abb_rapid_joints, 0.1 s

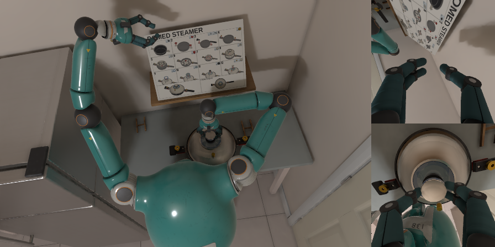R joints 104 69 -66 135 -71 90 10, 313 -145 1026, -2 0 -100, -18 -98 0, 42, tips 0 -30 145, 12 29 146, -12 30 147. L joints 151 49 -72 39 -43 84 41, 482 16 1557, 33 -81 -48, 89 10 44, 26, tips 0 22 146, 12 -21 147, -12 -21 147. Torso joints 458. Base. Camera -318 -95 2178, 53 5 -85, -11 -99 -12
T_ROB_R: MoveAbsJ [104.5,69.4,-65.9,134.7,-70.7,90.0,10.0], vmax, fine, tool0;
T_ROB_R: g_MoveTo 42.4;
T_ROB_R: Set_thumb [0.0,-29.9,145.1];
T_ROB_R: Set_index [11.5,29.5,146.3];
T_ROB_R: Set_middle [-11.5,29.7,146.6];
T_ROB_L: MoveAbsJ [151.2,48.7,-72.0,39.3,-42.8,83.9,40.5], vmax, fine, tool0;
T_ROB_L: g_MoveTo 26.1;
T_ROB_L: Set_thumb [0.0,22.2,145.6];
T_ROB_L: Set_index [11.5,-21.0,146.8];
T_ROB_L: Set_middle [-11.5,-21.0,146.6];
Set_torso [458.3];
Set_base [0.0,0.0,0.0];

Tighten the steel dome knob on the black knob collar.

T_ROB_R: MoveAbsJ [106.0,70.0,-67.8,135.1,-70.8,88.7,37.1], vmax, fine, tool0;
T_ROB_R: g_MoveTo 27.7;
T_ROB_R: Set_thumb [0.0,-11.0,139.6];
T_ROB_R: Set_index [11.5,14.5,142.8];
T_ROB_R: Set_middle [-11.5,14.5,143.1];
T_ROB_L: MoveAbsJ [151.1,48.6,-72.1,39.3,-42.8,83.9,40.5], vmax, fine, tool0;
T_ROB_L: g_MoveTo 26.4;
T_ROB_L: Set_thumb [0.0,22.3,145.6];
T_ROB_L: Set_index [11.5,-20.8,146.8];
T_ROB_L: Set_middle [-11.5,-20.6,146.5];
